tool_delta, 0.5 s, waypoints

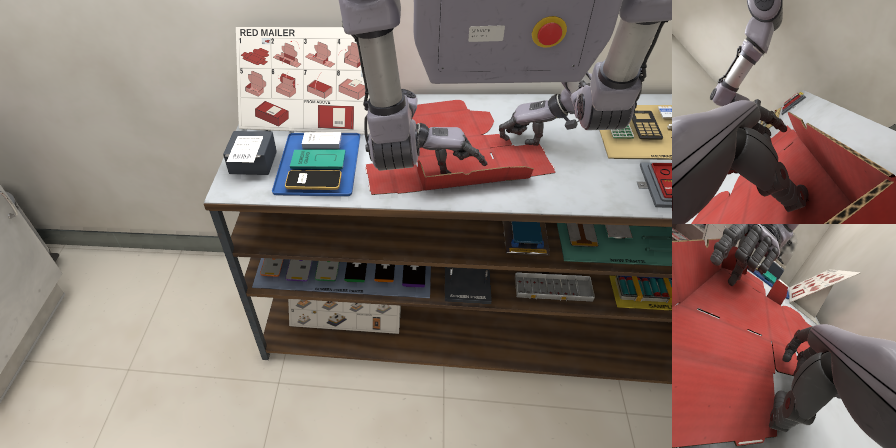R 424 982 1249, -21 98 8, -92 -22 32, 26, tips 14 19 108, 24 77 109, 5 43 74, -11 40 66, -27 38 59. L 256 948 1118, 50 87 -6, -86 50 11, 56, tips 17 0 123, 25 -97 126, 5 -43 75, -11 -40 66, -27 -38 60. Base. Camera 987, -6 71 70, 100 9 0

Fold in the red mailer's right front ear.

R530470496499497518507t504493501i500500500m500500500r500500500l500500500 L502503504501500501515t494515497i500500500m500500500r500499499l500500500 B500500500
